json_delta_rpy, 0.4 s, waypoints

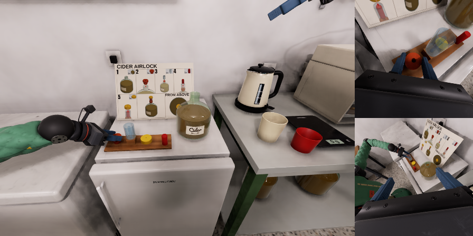R 585 -287 476, 23 77 -60, 93 -35 -9, 110. L 645 227 47, 56 -54 -63, -69 -72 0, 42. Base. Camera 148 -6 457, 83 -5 -55, -6 -100 0

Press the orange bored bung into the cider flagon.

{"right": {"position": {"x": -0.6, "y": 0.7, "z": 0.7}}, "left": {"position": {"x": 0.0, "y": 0.0, "z": 3.2}, "rotation": {"roll": 0.3, "pitch": 0.1, "yaw": 0.3}, "grip": 0.26}, "base": {"forward": -0.1, "left": 0.0, "turn_left": 0.0}}
